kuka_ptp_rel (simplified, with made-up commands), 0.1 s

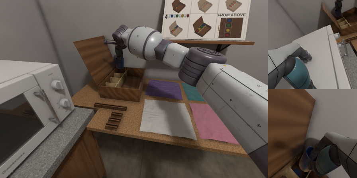R joints 127 17 -82 53 53 -62 47, 1090 -77 1084, 23 -1 -97, 97 -7 23, 1, tips 22 50 152, 31 69 154, 6 75 154. L joints 44 89 33 128 93 -96 38, 495 428 1213, 0 0 -100, -100 0 0, 119, tips 21 14 152, 30 -130 154, 6 -130 154. Torso joints 356. Base. Head -12 31. Camera 248 -18 1328, 84 -17 -52, -20 -98 0

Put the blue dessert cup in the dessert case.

R: PTP_REL {A1 -0.02, A2 -0.30, A3 0.10, A4 -0.70, A5 0.09, A6 0.21, A7 -0.40}
R: GRIP(0.0)
